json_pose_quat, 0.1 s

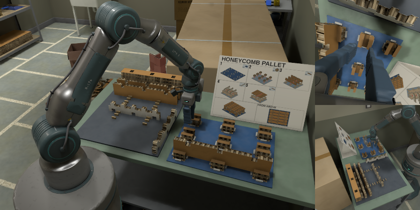R 435 -386 127, 0 -1 -100, 99 -16 0, 29. Base. Camera -500 -481 872, 79 20 -58, 22 -98 -5
{"arm": {"position": [0.435, -0.386, 0.127], "rotation": [0.004, 0.760, 0.650, -0.001], "gripper": 0.029}, "base": [0.000, 0.000, 0.000]}

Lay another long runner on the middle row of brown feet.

{"arm": {"position": [0.473, -0.348, 0.125], "rotation": [0.001, 0.758, 0.653, 0.002]}}
